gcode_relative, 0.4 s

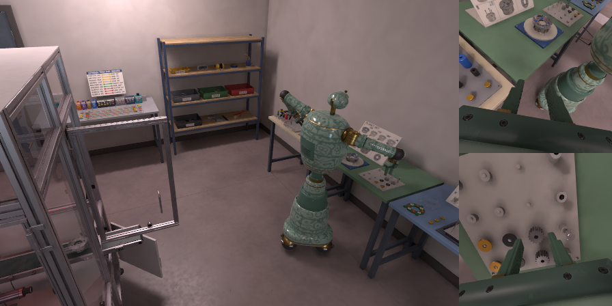R 468 -316 920, 0 0 -100, 100 -3 0, 44. L 183 463 1079, 39 -66 -65, -86 -51 0, 40. Base. Camera -1528 -1557 2198, 35 80 -49, 92 -40 0

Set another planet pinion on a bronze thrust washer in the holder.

T1 G91 G1 X0.3 Y-3.7 Z-10.3 A0.2 B0.0 C0.3 S43.8
